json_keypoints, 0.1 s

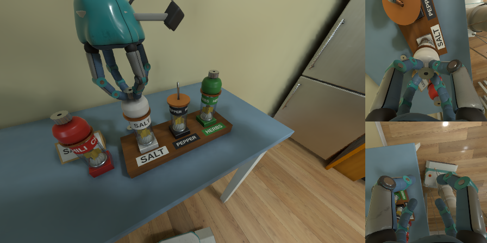R 296 -413 1124, -1 0 -100, -80 59 1, 49, tips 0 -31 123, 32 0 123, 0 32 123, -32 0 123. L 386 31 1018, 0 0 -100, -77 -63 0, 19, tips 0 15 123, 16 0 122, 0 -17 123, -17 0 122. Base. Head -13 42. Camera 158 -18 1128, 73 -16 -67, -22 -98 0
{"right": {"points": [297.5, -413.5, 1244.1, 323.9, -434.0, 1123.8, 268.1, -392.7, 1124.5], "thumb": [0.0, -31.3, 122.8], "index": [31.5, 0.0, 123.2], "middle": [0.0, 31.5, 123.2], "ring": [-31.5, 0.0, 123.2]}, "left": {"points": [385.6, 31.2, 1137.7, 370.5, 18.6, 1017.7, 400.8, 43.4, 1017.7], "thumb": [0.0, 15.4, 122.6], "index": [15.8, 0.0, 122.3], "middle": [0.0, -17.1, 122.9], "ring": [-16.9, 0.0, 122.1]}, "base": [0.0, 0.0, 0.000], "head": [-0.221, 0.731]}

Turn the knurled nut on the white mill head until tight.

{"right": {"points": [297.5, -413.5, 1244.2, 324.1, -434.2, 1123.8, 268.0, -392.7, 1124.5], "thumb": [0.0, -31.4, 122.9], "index": [31.8, 0.0, 123.3], "middle": [0.0, 31.8, 123.3], "ring": [-31.8, 0.0, 123.3]}, "left": {"points": [386.0, 31.4, 1138.5, 374.8, 26.3, 1018.5, 397.3, 36.0, 1018.5], "thumb": [0.0, 0.5, 114.6], "index": [-4.2, 0.0, 111.3], "middle": [0.0, 4.9, 110.9], "ring": [2.5, 0.0, 111.2]}, "base": [0.1, 0.0, 0.000], "head": [-0.222, 0.729]}
